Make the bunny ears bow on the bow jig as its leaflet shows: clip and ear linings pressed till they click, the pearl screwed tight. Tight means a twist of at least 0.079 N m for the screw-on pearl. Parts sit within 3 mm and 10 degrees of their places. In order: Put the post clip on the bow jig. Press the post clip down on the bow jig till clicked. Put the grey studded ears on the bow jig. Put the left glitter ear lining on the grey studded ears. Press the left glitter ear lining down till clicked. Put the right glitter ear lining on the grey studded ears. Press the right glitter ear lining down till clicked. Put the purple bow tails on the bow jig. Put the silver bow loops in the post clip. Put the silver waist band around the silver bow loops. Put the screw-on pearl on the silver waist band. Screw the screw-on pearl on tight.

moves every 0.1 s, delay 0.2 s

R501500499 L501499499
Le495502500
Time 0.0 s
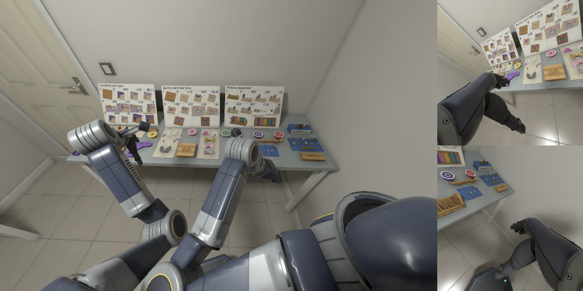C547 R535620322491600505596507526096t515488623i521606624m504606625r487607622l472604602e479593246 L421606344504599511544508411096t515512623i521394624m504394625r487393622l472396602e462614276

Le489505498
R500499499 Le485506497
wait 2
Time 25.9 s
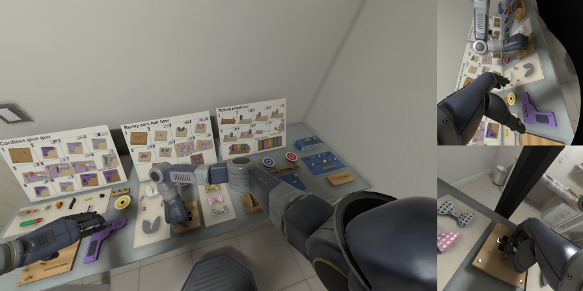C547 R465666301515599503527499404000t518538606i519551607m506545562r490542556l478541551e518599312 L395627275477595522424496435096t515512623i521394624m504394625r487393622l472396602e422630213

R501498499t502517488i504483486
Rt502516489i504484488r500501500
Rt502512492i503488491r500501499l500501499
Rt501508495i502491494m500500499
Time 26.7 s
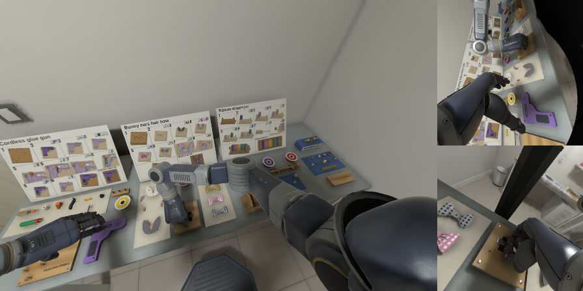C547 R465666301516599503527498404000t518538605i519551607m506545562r490543555l478542550e518599312 L395627275477595522424496435096t515512623i521394624m504394625r487393622l472396602e422630213

R501514500t501511495i502490494
R501517500t501513495i502488494
R502517500t501515494i502486493
Rt501516493i503485492
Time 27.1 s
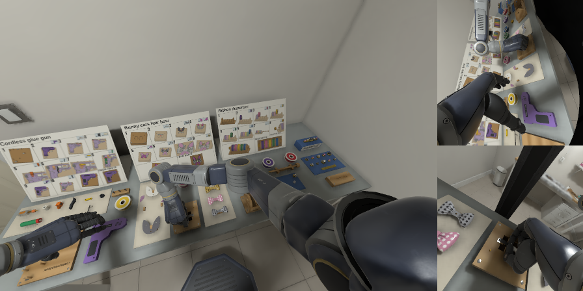C547 R464667302516599503527498404000t519537603i520552605m506545563r490543556l478542551e516599312 L395627275477595522424496435096t515512623i521394624m504394625r487393622l472396602e422630214

Rt502518492i503483491
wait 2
R502508499
R502501499
R502498500
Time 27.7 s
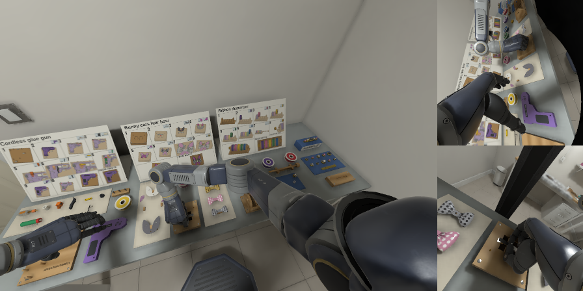C547 R464667302515599503527499404000t518537603i520552605m506545563r490543556l478542551e517599313 L395627275477595522424496435096t515512623i521394624m504394625r487393622l472396602e422630214

R501496500
R501497499t502518489i504483487
hold
Rt502516490i504484488
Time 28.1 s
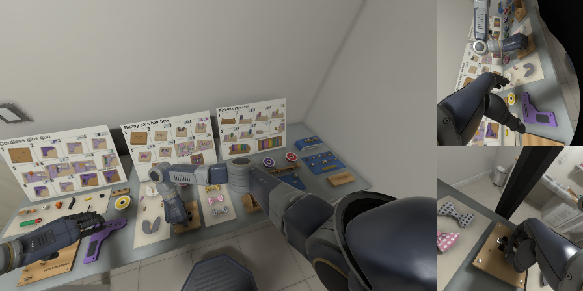C547 R465665301516599503527498404000t518538606i519551608m506545563r490543556l478542551e518599312 L395627275477595522424496435096t515512623i521394624m504394625r487393622l472396602e422630213

Rt502511493i503488491m500500499r500500499l501500499
Rt501507495i502491494
R501499499
R500499499
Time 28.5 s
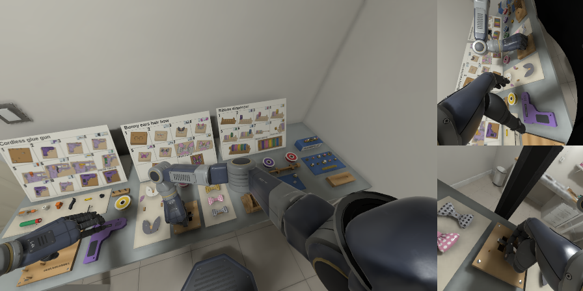C547 R465665301516599503527498404000t518538606i519551608m506545562r490543556l478542550e518599312 L395627274477595522424496435096t515512623i521394624m504394625r487393622l472396602e422630213

R499499499m500500501l500500501
R499500499
hold
R500501499
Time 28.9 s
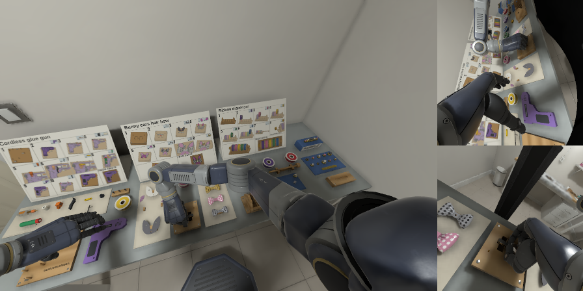C547 R464665300516599503527498404000t518538606i519551608m506545562r490543555l478542551e518599312 L395627275477595522424496435096t515512623i521394624m504394625r487393622l472396602e422630213

hold
R501501500
R501501500
hold
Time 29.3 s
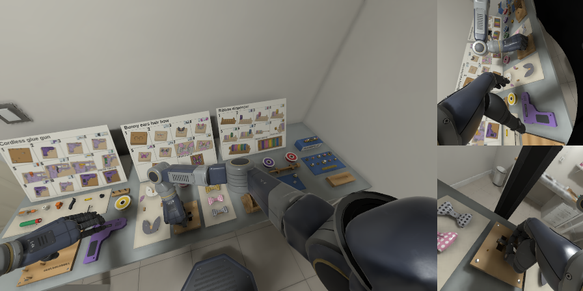C547 R464666300516599503527498404000t518538606i519551608m506545562r490543555l478542551e517599312 L395627275477595522424496435096t515512623i521394624m504394625r487393622l472396602e422630213

Rt501508496
hold
Rt501509496i502491494
Rt501511494i502489492
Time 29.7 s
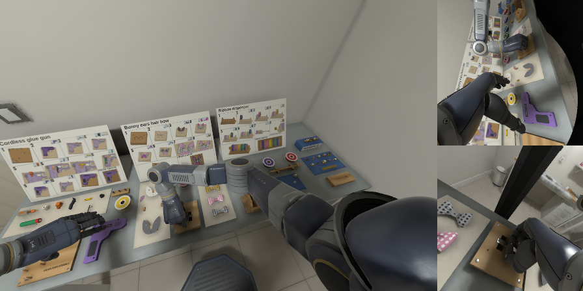C547 R464666300516599503527498404000t518538606i519551608m506545562r490543555l478542551e517599312 L395627275477595522424496435096t515512623i521394624m504394625r487393622l472396602e422630213

Rt502513493i503487491
Rt501508496i502491494
hold
R501500499
R500500499
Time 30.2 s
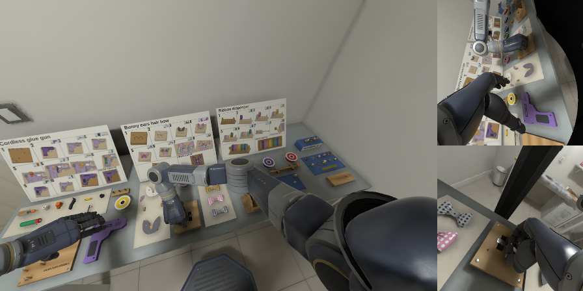C547 R464666300516599503527498404000t518538606i519551608m506545563r490543555l478542551e517599312 L395627275477595522424496435096t515512623i521394624m504394625r487393622l472396602e422630213

R499501499
hold
Rt501510495i502490493
R500501499t501511494i503488492
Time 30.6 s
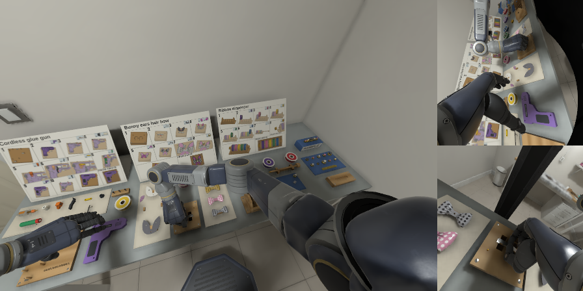C547 R463666300516599503527498404000t518538606i519551608m506545563r490543555l478542551e516599311 L395627275477595522424496435096t515512623i521394624m504394625r487393622l472396602e422630213

Rt501513492i503487490
Rt501515491i503485489
Rt502517489i504484487
Ri504483486
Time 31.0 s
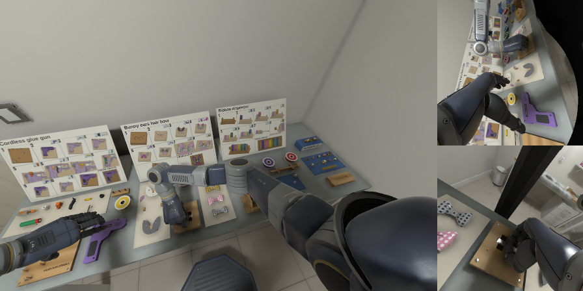C547 R463666300516599503527498404000t518538606i519551607m506545563r490543555l478542551e516599311 L395627275477595522424496435096t515512623i521394624m504394625r487393622l472396602e422630213

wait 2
R500503499
R500505500e497498500
R500508499
R500511499
R500513500i504483489
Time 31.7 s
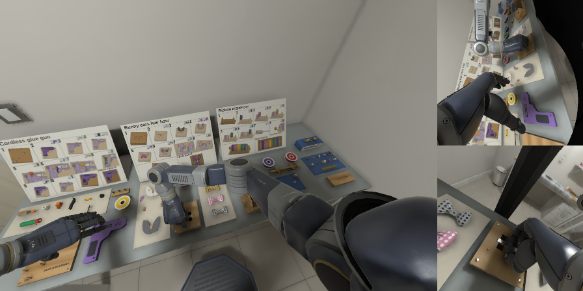C547 R463667301516599503527498404000t518538605i519551607m506545563r490543555l478542551e516598312 L395627275477595522424496435096t515512623i521394624m504394625r487393622l472396602e422630213

R500514500
hold
hold
hold
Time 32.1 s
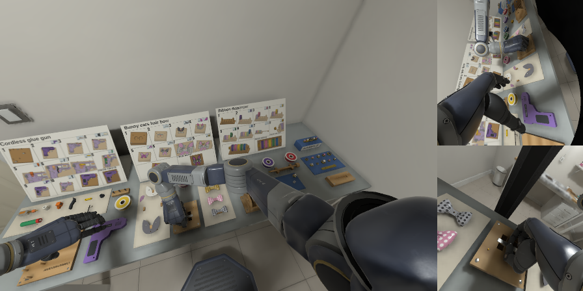C547 R463667301515599502527498404000t519537604i519551606m506545563r490543555l478542551e515599312 L395627275477595522424496435096t515512623i521394624m504394625r487393622l472396602e422630214

R499507500
R499501500
R499497500
R499495500
R499495499t502517489i504483487
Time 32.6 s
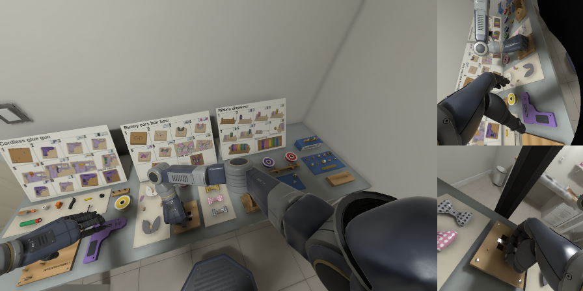C547 R463666300516599502527498404000t518538606i519551608m506545563r490543555l478542551e516599312 L395627275477595522424496435096t515512623i521394624m504394625r487393622l472396602e422630213

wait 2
Rt501513491i503486489
Rt500505498i501495497
Rt500499500i500501500
Rt500498500i499502500
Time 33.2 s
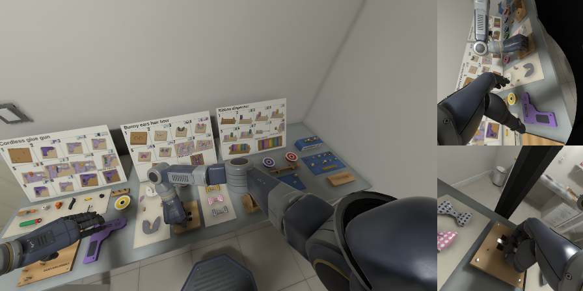C547 R464666300516599503527498404000t518538606i519551609m506545563r490543555l478542551e517599311 L395627274477595522424496435096t515512623i521394624m504394625r487393622l472396602e422630213

Rt500496500i499504501
Rt500495500i499504500
R502500500t500495500i499508499m500498503r500498504l501498503
Rt500498500m500499504l501497504
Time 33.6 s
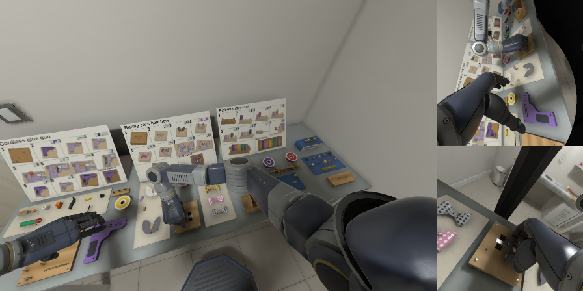C547 R463665300516599503527498404000t518536606i519554609m506545563r490543555l478542551e517598312 L395627274477595522424496435096t515512623i521394624m504394625r487393622l472396602e422630213

Rm500499509r500498507l500499503
Rt500501500m500499507r500499504l501498503
R501498499m500500503l501498503
R501493499m500500502r500500502l501498503
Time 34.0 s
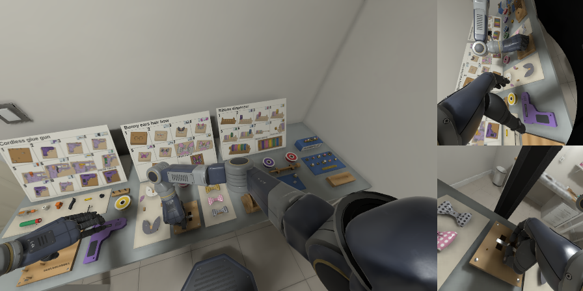C547 R463666300516599503527498404004t518533606i518561608m506543569r490541561l478540554e517598312 L396627274477595522424496435096t515512623i521394624m504394625r487393622l472396602e422630213

R501486500500501501500t500496500i500504499m500500502r500500502l500500502
R499481499501506504500t499490501i499510499m500500502r500500502
R495479498503512508500t499490501m500501502r500500502l500500501e524499511
R491482497504523514500r500500502l500500501e538507510
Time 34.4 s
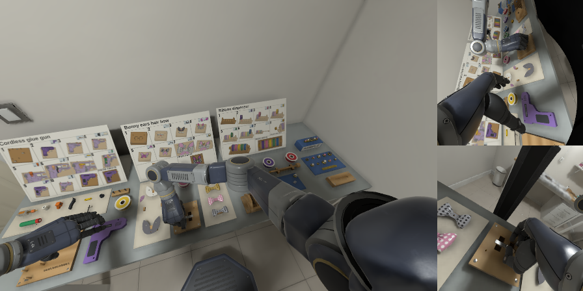C547 R463660300513599503523500403010t517529606i518566607m506543573r490540564l479538558e520598314 L396627274477595522424496435096t515512623i521394624m504394625r487393622l472396602e423630213

R487487496504533519500e549518503
R484491495502539520500t500499499l500501501e549526493
R481493495499541517500
R479495495496542513500
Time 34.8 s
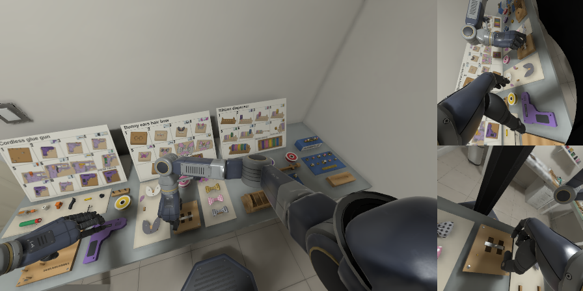C547 R457655299494600507485506401020t517523607i517571607m506544574r490540566l478538559e538604315 L396627274477595522424496435096t515512623i521394624m504394625r487393622l472396602e422630213

R478498496494543510500
R477500496493543505500
R477502496491543501500
R477505496491543497500
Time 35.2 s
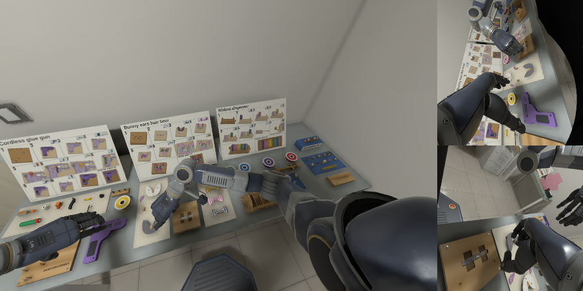C547 R447653298482598510428494430020t517523606i517571607m506544574r490540566l478539559e548616305 L395627274477595522424496435096t515512623i521394624m504394625r487393622l472396602e422630213

R477508496491542495500
R479512496492537494500
R484515497494529494500
R492516498497517496500
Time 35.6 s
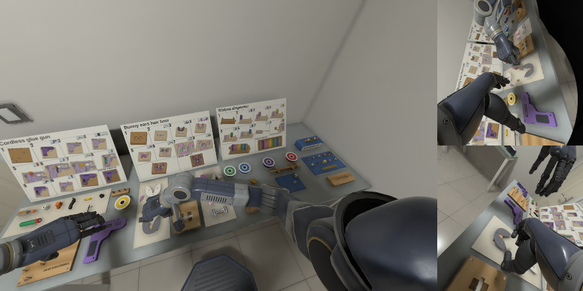C547 R437655297492600504401492487020t517523606i517571607m506544574r490540566l478539559e541621298 L395627275477595522424496435096t515512623i521394624m504394625r487393622l472396602e422630213

R498514498499507498500e496501497
R501508499
R501503500
hold
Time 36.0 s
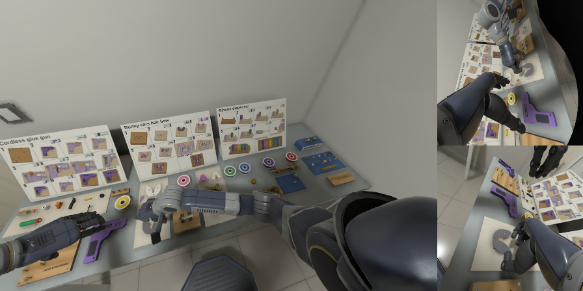C547 R434661296497600500400497510020t517523606i517571607m506544574r490540566l478539559e538622296 L395627275477595522424496435096t515512623i521394624m504394625r487393622l472396602e422630213

hold
R501500499
hold
hold
R502506500
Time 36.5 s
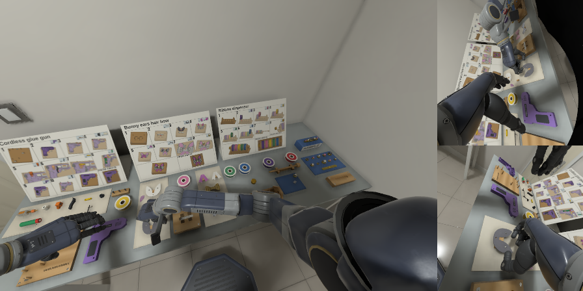C547 R434662296497600500400497509020t517523606i517571607m506544574r490540566l478539559e538622296 L395627275477595522424496435096t515512623i521394624m504394625r487393622l472396602e422630213

R501513501
R501515500
R501513499
R501511499
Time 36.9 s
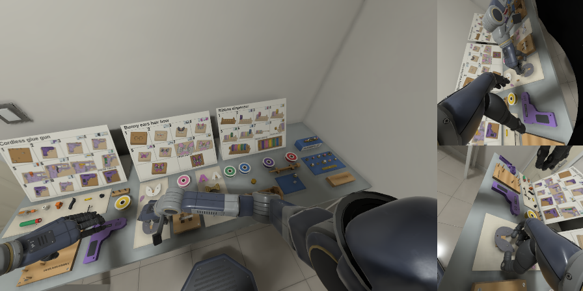C547 R434666297498600500400498509020t517523606i517571607m506544574r490540566l478539559e539623295 L395627275477595522424496435096t515512623i521394624m504394625r487393622l472396602e422630213

R501508500t500504500i500496500
R501504500i500495500
Rt500504500
Ri501495500
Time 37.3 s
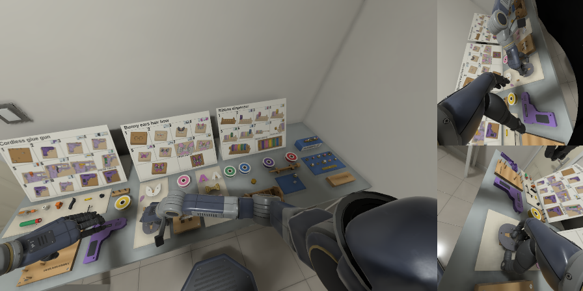C547 R434670297497600500400497509016t517525606i517568607m506544574r490540566l478539559e539624294 L395627275477595522424496435096t515512623i521394624m504394625r487393622l472396602e422630213

R501499499t501502500i501495500
Rt500499500i500500501
Rt500501499i500499499m500500499r500500499
Rt500504498i500496497m500500497r500500497l501500497
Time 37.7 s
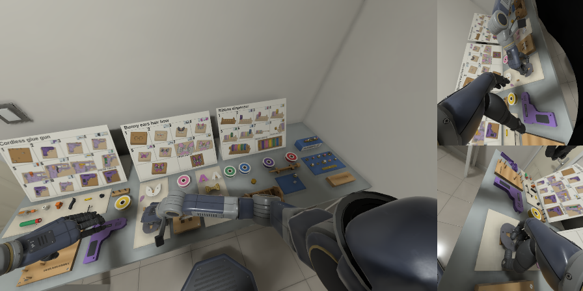C547 R434670297497600500400497509014t517526606i518566608m506544574r490540566l478539559e539624294 L395627275477595522424496435096t515512623i521394624m504394625r487393622l472396602e422630213

R501499499t500507498i501493497
R501495499m500500497r500500497
R502490499t501507499i501492498m500500497r500500497l501500498
R504482500502500502500t501507498m500500497l501500498
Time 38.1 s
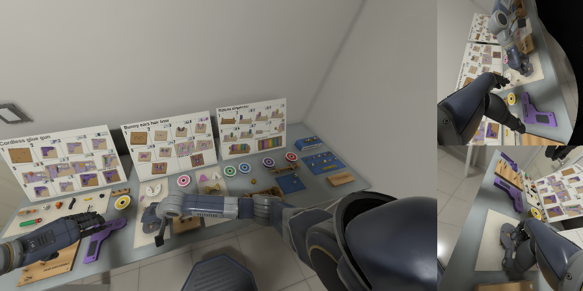C547 R434669296498600500400498509011t517528606i518564607m506544571r490540563l479539557e539624294 L395627275477595522424496435096t515512623i521394624m504394625r487393622l472396602e422630213

R508476501504500505500t501507498i502492497m500500497r500500497l500500498
R519478503506499509500i502491496m500500497r500500497l500500498e526515476
R528482505508498513500m500500497l500500498e535525448
R531483506508497515500m500500497r500501497l500501498e529526423
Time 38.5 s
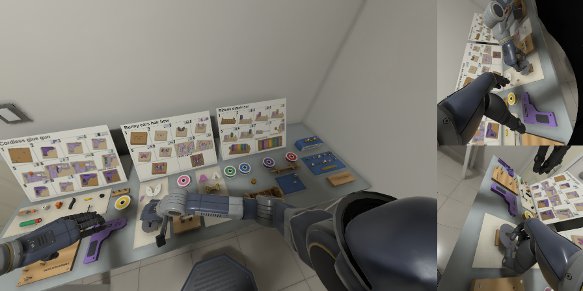C547 R439660298487599507401487508010t517529606i518564609m506544567r490540559l479539554e545627289 L396627275477595522424496435096t515512623i521394624m504394625r487393622l472396602e422630213

R538485511508497510500e512519413
R550489517506498501500i501493497m500501498l500501499
R552497519505498492500t500503499i500495498m500501500r499502500l500501500
R543508518506498484500m500500502r499501501l500500501
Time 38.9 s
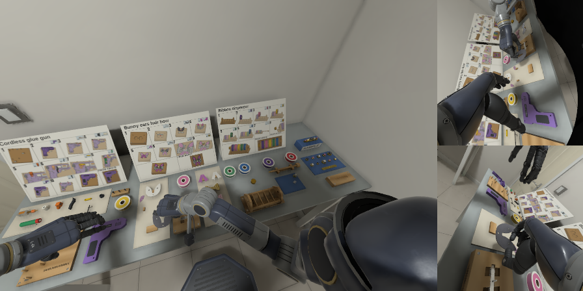C547 R457654304477596517403477503009t518530606i518563608m506545564r490541557l479540552e551635255 L395627275477595522424496435096t515512623i521394624m504394625r487393622l472396602e422630214

R529515513505499483500
R514515508m500499503r500500502l500500502
R505511503501500497500
R501505500m500500501
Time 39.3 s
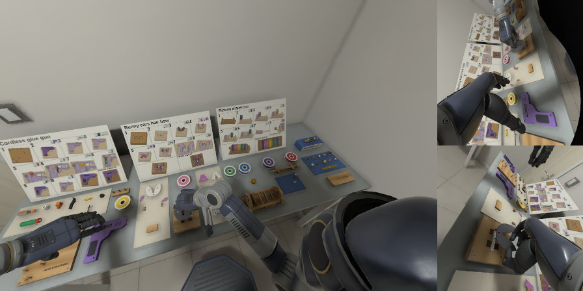C547 R467660309494597522400493501009t518530607i518563608m506544567r490542559l478541554e550635251 L395627275477595522424496435096t515512623i521394624m504394625r487393622l472396602e422630213

Rm500500499l501500499
R501500499r500500499
hold
Rm500500499
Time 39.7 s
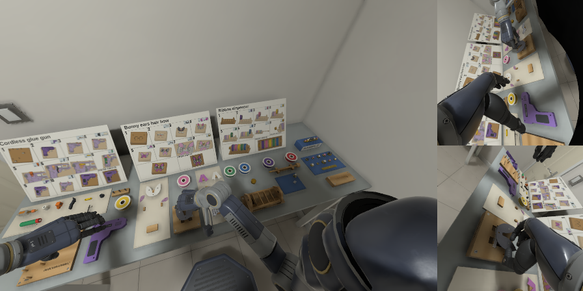C547 R467660309494597522400494501009t518530607i518563608m506544566r490542559l479541553e550635251 L395627275477595522424496435096t515512623i521394624m504394625r487393622l472396602e422630213

hold
hold
R501499501501501506500
R501499503502501510500
R502500503502501508500
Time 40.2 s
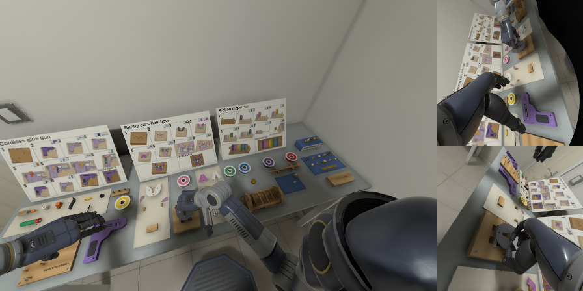C547 R467660310491597523400491501009t518530607i518563608m507544566r490542559l479541553e548635248 L395627275477595522424496435096t515512623i521394624m504394625r487393622l472396602e422630213

R502502501
R502503500
R502501500
R501500500
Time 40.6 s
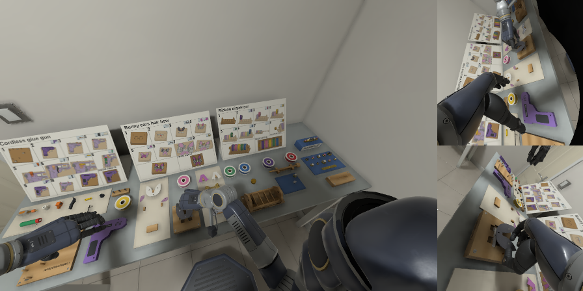C547 R467661311485596524401484502009t518530607i518563608m507544566r490542559l479541553e545634242 L395627275477595522424496435096t515512623i521394624m504394625r487393622l472396602e422630214

R500500500
R500500501499500500500
R500501501498500499500
R501502500497500499500
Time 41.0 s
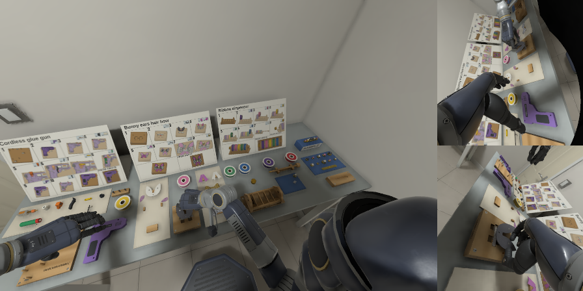C547 R467661311485596524401484502009t518530607i518563608m507544566r490542559l479541553e546634243 L395627275477595522424496435096t515512623i521394624m504394625r487393622l472396602e422630214

R501503499495500499500
R501506500489500497500
R500508501484500496500
R501505501488500497500i501495497r500500499
